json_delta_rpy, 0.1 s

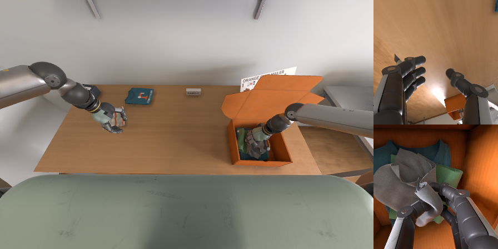R 409 -389 901, -1 16 -99, -1 99 16, 0, tips 0 -7 145, 23 -2 144, 0 10 149, -23 -4 145. L 437 336 1074, 5 -20 -98, 86 -48 15, 39, tips 0 29 145, 23 -28 147, 0 -28 147, -23 -28 147. Base. Head 0 60. Camera 121 0 1620, 49 0 -87, 0 -100 0

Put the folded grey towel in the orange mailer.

{"right": {"position": {"x": 0.3, "y": 2.1, "z": 0.6}}}
